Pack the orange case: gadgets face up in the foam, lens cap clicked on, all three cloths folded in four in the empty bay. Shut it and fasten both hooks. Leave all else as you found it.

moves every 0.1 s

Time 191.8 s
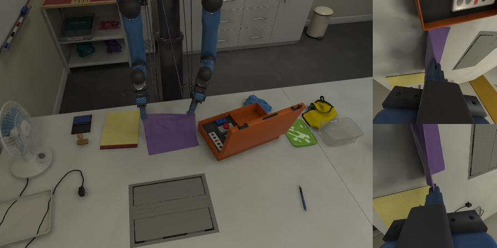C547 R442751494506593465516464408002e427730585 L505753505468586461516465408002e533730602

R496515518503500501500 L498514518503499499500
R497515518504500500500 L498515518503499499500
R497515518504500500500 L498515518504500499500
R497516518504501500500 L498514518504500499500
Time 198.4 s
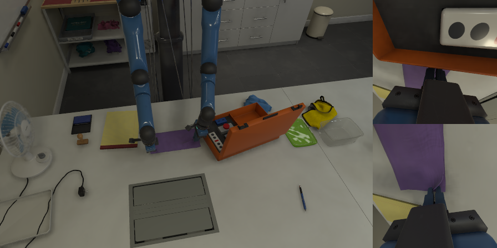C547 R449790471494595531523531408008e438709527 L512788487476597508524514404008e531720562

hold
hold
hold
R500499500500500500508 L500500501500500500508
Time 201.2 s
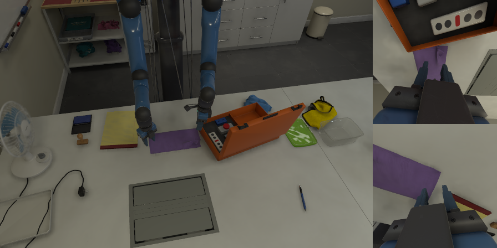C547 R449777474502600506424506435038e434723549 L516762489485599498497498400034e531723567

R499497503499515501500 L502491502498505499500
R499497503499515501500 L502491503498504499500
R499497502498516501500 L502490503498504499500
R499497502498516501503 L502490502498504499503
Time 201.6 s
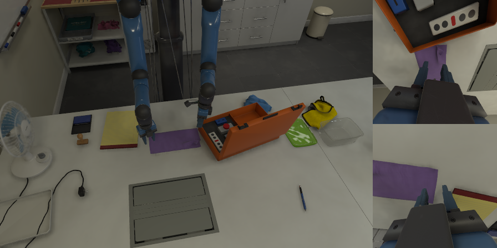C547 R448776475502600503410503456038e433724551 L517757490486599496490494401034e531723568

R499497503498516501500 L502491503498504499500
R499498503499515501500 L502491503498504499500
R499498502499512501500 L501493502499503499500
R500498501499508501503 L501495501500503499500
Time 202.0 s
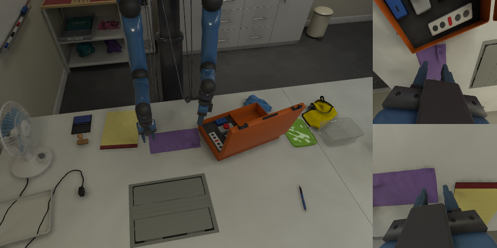C547 R448775476501600500403501477041e433725554 L518754491487599494484492402037e531724569

hold
hold
hold
hold
R500505502500500499500
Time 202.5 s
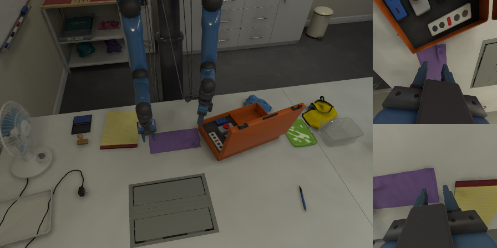C547 R448775476500600500402500479041e433725554 L518753491488599494482492402037e531724569

R501510504501501498497
R502516505501501497500
R502521506501501496500
R503522507501502495500
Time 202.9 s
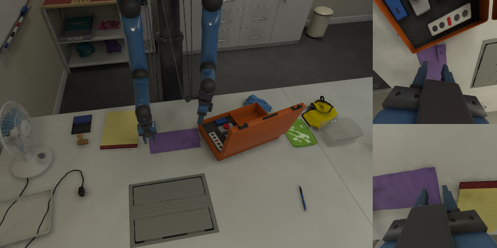C547 R449782478505600502402505481038e432725556 L518753491488599494482492402037e531724569

R503521507500502495500
R502518505500501497500
R501516504500501498500
R501512502
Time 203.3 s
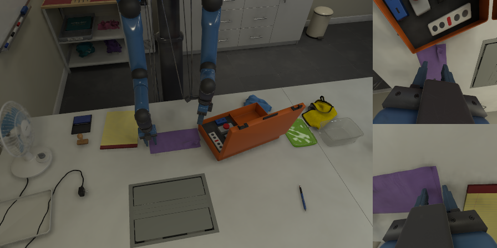C547 R449790480510599502402510483038e431726558 L518753491488599494482492402037e531724569

R500509501
R500506499
R500505500
hold
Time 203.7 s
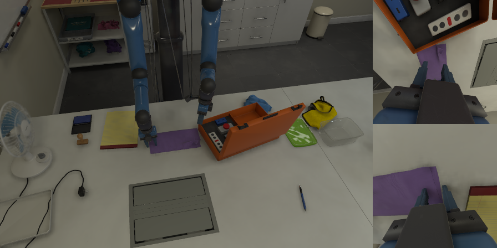C547 R450792481510599501402510483038e431726558 L518753491488599494482492402037e531723569

hold
hold
R500505500501500499495
hold
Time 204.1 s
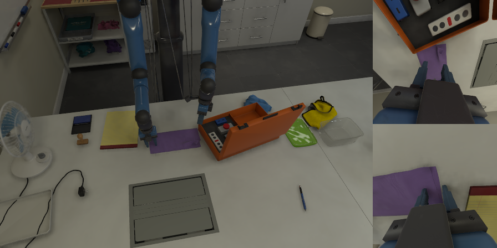C547 R450792481509600502402510483038e432726558 L518753491488599494482492402037e531724569

hold
hold
hold
hold
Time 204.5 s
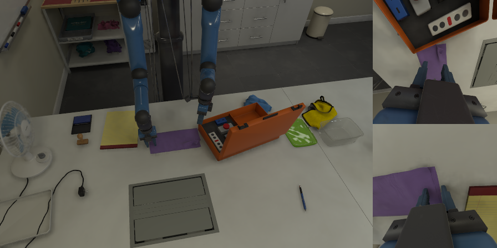C547 R449792480509600502402510484033e431726558 L518753491488599494482492402037e531724569

R502505500500499499494
hold
hold
hold
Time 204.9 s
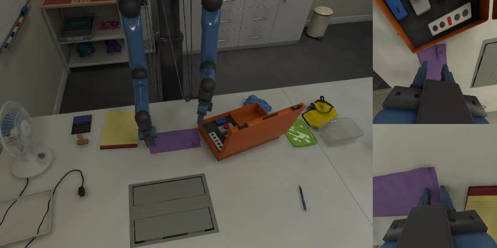C547 R449792480509600501402509483027e431726558 L518753491488599494482492402037e531724569

R503504500501500498493
hold
hold
hold
R503504501500499499494
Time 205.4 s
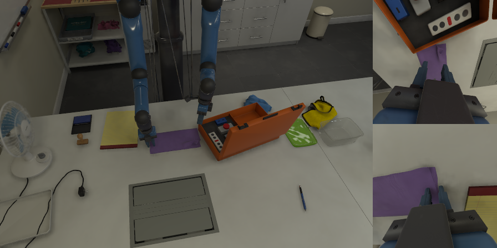C547 R449792480509600502402509484021e431726558 L518753491488599494482492402037e531724569

hold
hold
hold
R503504500500500498494
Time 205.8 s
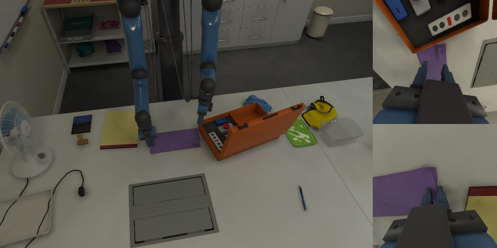C547 R449793480509600502402509483016e431726558 L518753491488599494482492402037e531724569

hold
R501504501
hold
R500504501501500500495
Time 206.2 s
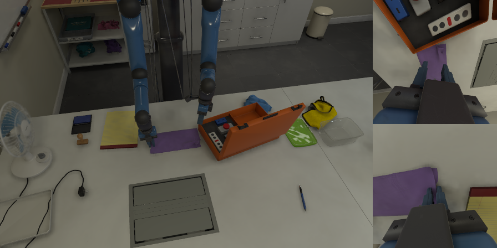C547 R450793480511599501402511483012e431726558 L518753491488599494482492402037e531724569

hold
hold
hold
R500505502500500500495
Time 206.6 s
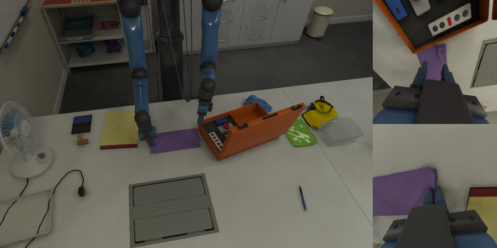C547 R450792480511599502402511483009e431726557 L518753491488599494482492402037e531724569

hold
hold
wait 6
R499504502
R498500501
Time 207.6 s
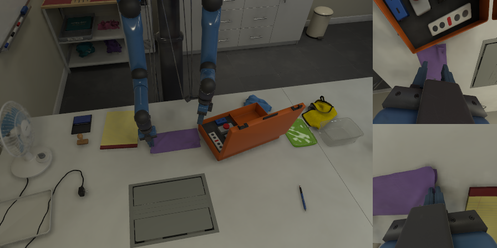C547 R449791480511599501402511483005e431726558 L518753491488599494482492402037e531724569

R495497501
R493494500
R492492499500499502500
R491489498500499502500
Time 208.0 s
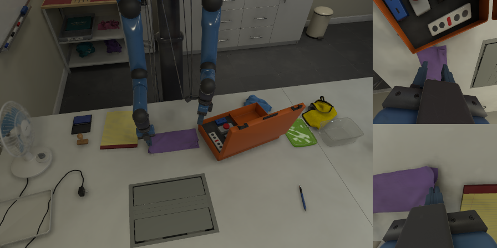C547 R447788479510600502402510483003e431726558 L518753491488599494482492402037e531724569

R492487498500500502500
R493488499500501502500
R494491499
R495494499500500501500
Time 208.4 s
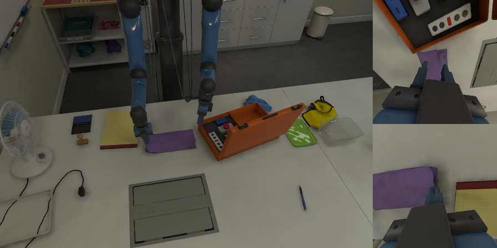C547 R444784479508600502402508483003e430726557 L518753491488599494482492402037e531724569

R497496499
hold
hold
hold
R503496501 L504500501498502498500
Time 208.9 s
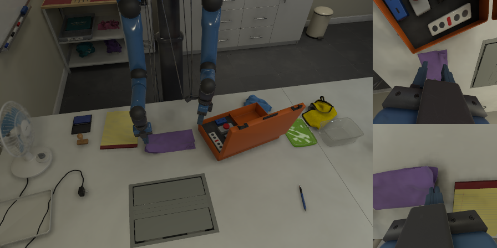C547 R443783479507600502402507483003e430726557 L518753491488599494482492402037e531724569

R506492501500500501500 L508500501496505496503
R509487502 L513499501495508494500
R512483502 L517499501494510492500
R513482503500500501500 L518500502493511491500
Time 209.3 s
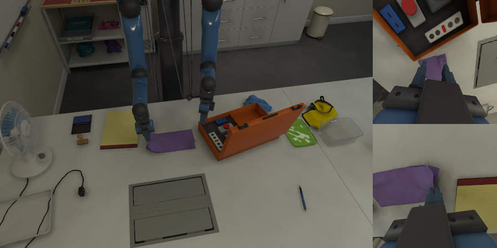C547 R447778479506600501402506483003e431726557 L523753491496599488470487405040e531725572

R513483502 L518500502493511491500
R516485502500500501500 L517499502494511493500
R518488503500500501500 L516500503496511495500
R519490503500500502500 L516500505497512496500
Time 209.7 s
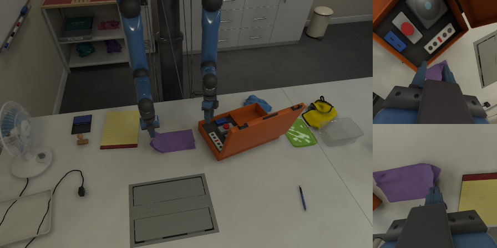C547 R454771481504600501402505483003e434726557 L531753492503598479453483413040e532727578

R520491503499500502500 L516500506498512496500
R521490503499500502500 L516500506498511496500
R521491504500500502500 L515500506498511497500
R521494503500500502500 L514499505499511497500
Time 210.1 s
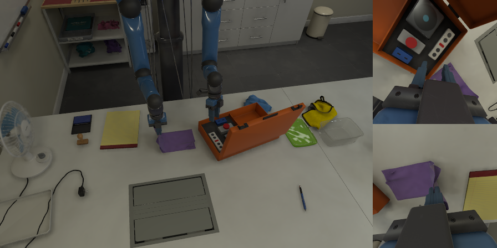C547 R463767482501600500401501483003e437725556 L538753495504597475437483424040e534728583

R522497503500500502500 L513500505499510497500
R522500504500499503500 L513500504499509497500
R522502504499499503500 L512500504499509497500
R522502504499499503500 L512500504499509497500
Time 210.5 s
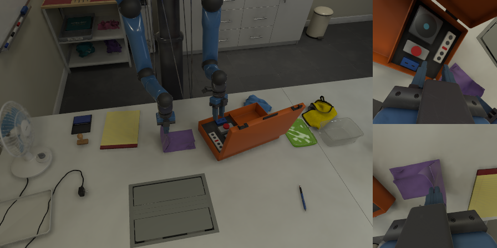C547 R473767483496600500402496482003e442724555 L544753497505596473426485435040e535729586

R522502504499500503500 L512500504499508497500
R522503503499500503500 L512500504498508497500
R522503503500499503500 L512500504498509497500
R521504503500499503500 L511500505499508497500
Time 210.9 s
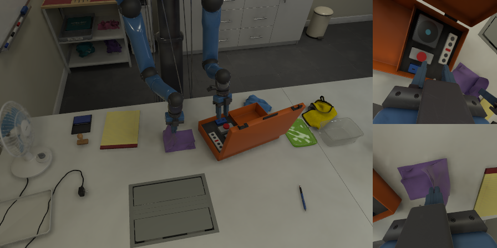C547 R483768485491600499402491481003e447722553 L549753499505595470417488446040e536729589

R520507504499500503500 L510500504500507498500
R520509504499499504500 L510499503500507498500
R519511503499499504500 L509499503500507497500
R519511503499500503500 L508500503501507497500
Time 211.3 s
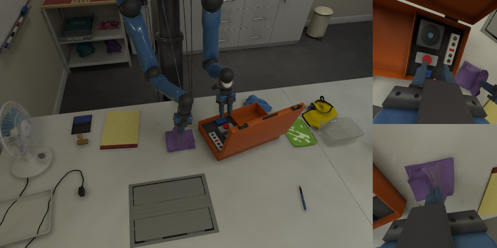C547 R492772487486599497403485481003e452720552 L553753500506595469411491456040e536729590

R518511504499499503500 L509500503501507498500
R518511503499499503500 L509500503500507498500
R518512503500500503500 L509499504500507498500
R517515503500500501500 L508499503501508497500
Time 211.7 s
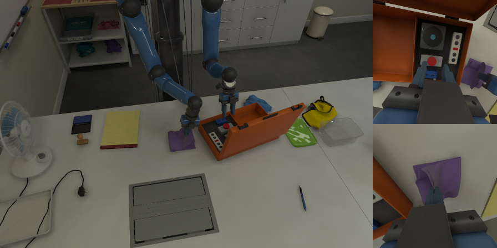C547 R500778488481598497404480480003e458717550 L557753502505595469406494466040e537729591

R515517503500500498500 L507500503501508497500
R512518502500500497500 L506500502500507498500
R509519501500500496500 L504500502500507498500
R505517501501500496500 L503500501500505498500
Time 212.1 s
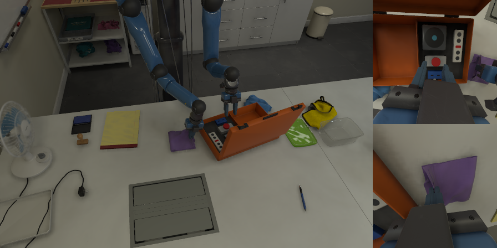C547 R506786489484599497403484480003e461716549 L560753503505595469403498477040e537729591

R501512501 L502500501500503499500
R500506500
R500501500500500499500
hold
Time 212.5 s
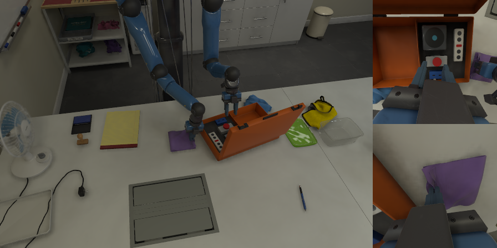C547 R506789489486599498403486480003e461715548 L561753503505595469402499480040e537729591

R499500500
hold
hold
R500500500500499500506
hold
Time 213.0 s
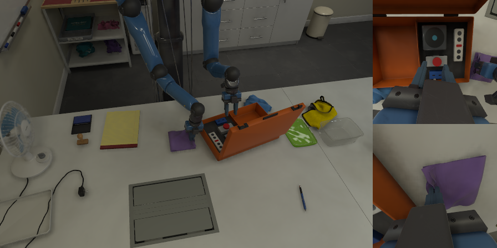C547 R506789489487599498403487480003e461716548 L561753503505595469402499480040e537729591

hold
hold
R500501500500500500508
hold
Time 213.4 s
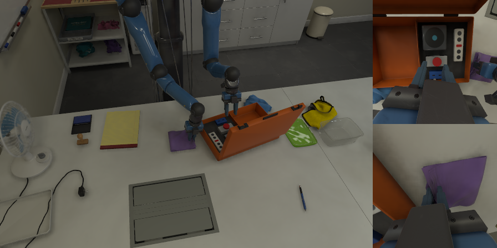C547 R506789489487599498403487479014e461716548 L561753503505595469402499480040e537730591

R501500500500500500508
R502500501
R502500501500500500504
R501496500
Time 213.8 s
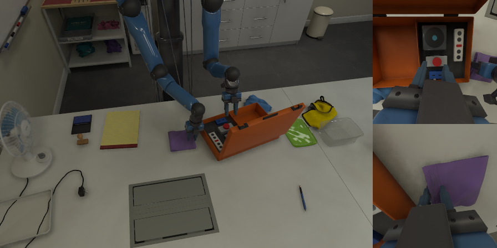C547 R506790489487599498403486479027e461715548 L561753503505595469402499480040e537730591

R500490500500500499503
R499482501500500497500
R497475501501500495500 L499499500
R491475501501498495500 L497500500
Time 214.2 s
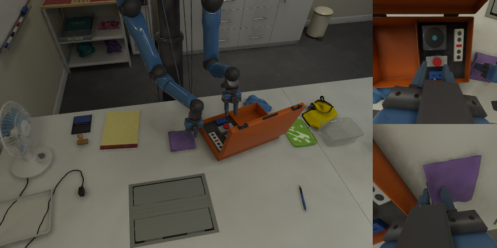C547 R506784489490599498403490479030e458717550 L561753503505595469402499480040e537729591

R483479500500494496503 L494500499501500500500
R476484499499492497500 L491501499
R473488499498491497500 L490501499501500500500
R471489499498490497500 L490501499501500500500
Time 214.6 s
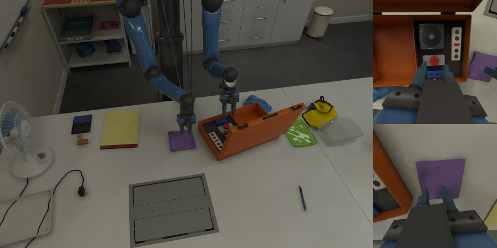C547 R497774489497600496405496469033e450722555 L557754502505595471402499479040e537729591

R470489499499490497503 L490501499501500500503
R470490498498490497500 L489501499501500500500
R471490498498490497500 L488501499502500500500
R471490498498490498500 L484503498503500501500
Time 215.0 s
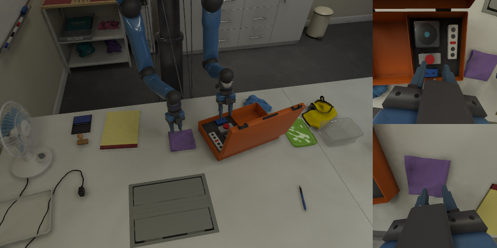C547 R483770488504600493411500454036e442726560 L552754502505596473402499479043e536729590

R472491498498490498500 L478506497503500502500
R472492498498491498500 L473508496504501503500
R471493497497491498500 L470509496505501503500
R472493497497491498500 L469510496505501503500
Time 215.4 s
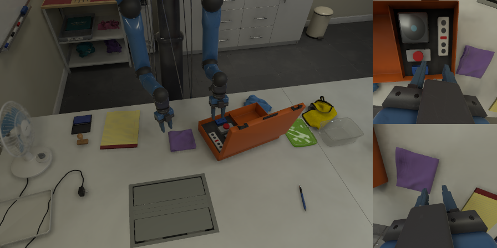C547 R472766487508599491418501443036e436728564 L543757500502597478402497480043e535729587

R472493497498492498503 L469510496505501503503
R472493497498492498500 L469509496505501504500
R472494497497491498500 L469509496505500504500
R472493497497491498500 L469509496505500503500
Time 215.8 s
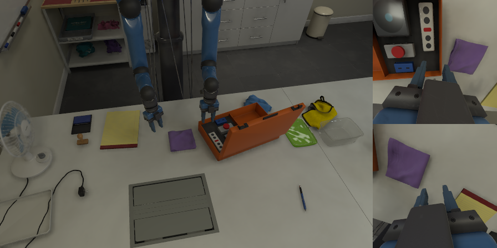C547 R458763486514598488428501431039e432728567 L527762498497599487402494480043e533728582

R472493497497491498500 L469510496505501503500
R471493497497491498500 L469509496505501504500
R472493497498492498500 L469509496505501503500
R477494498498493498500 L474507496504501503500
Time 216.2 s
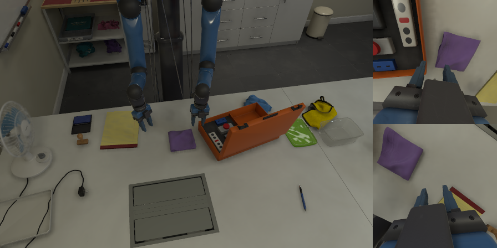C547 R445760484519597486438501422039e428729568 L513766496492600495402491481046e529726576

R482495498498494498500 L481506497503500502500
R490497499 L489503499502500501500
R497499500
hold
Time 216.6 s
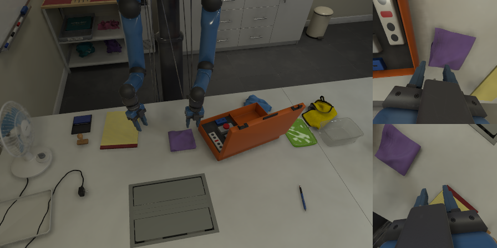C547 R440758484522596485442501418039e427729568 L507768496490600498402490481046e528725574

hold
L496502499500500499500
L490504498501500497500
L484505497501500495500
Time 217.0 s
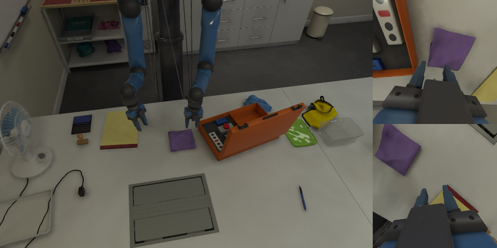C547 R440758484521597485442500418039e427729568 L506769495492600499402492481046e527725573

L480507496501501493500
L478508496501501492500
L478507496501500493500
L478507496501500493500
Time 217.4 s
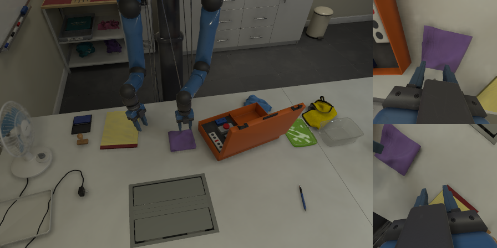C547 R440758484521597485442500418039e427729568 L496773493503600501402503482046e521722568

L478507496501501493500
L479509496501501493500
L481511496501500494500
L482514497501500494500
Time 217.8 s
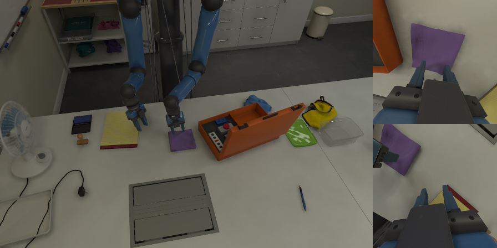C547 R440758484521597485442500418039e427729568 L487777491514599503403514482046e513718562

L483516497501500495500
L485517497501500495500
L486517498501500496500
L489516499500500497500
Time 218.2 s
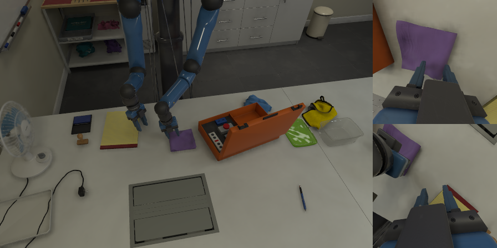C547 R440758484521597485442500418039e427729568 L480785490522597504404523483046e506712556

L494514499
L497512499
L499511500500500500500
L500509501
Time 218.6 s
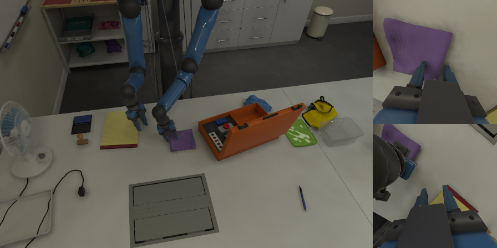C547 R440758484521597485442500418039e427729568 L478790490524597504405524483046e503709553

L500506500
L500505500
hold
hold
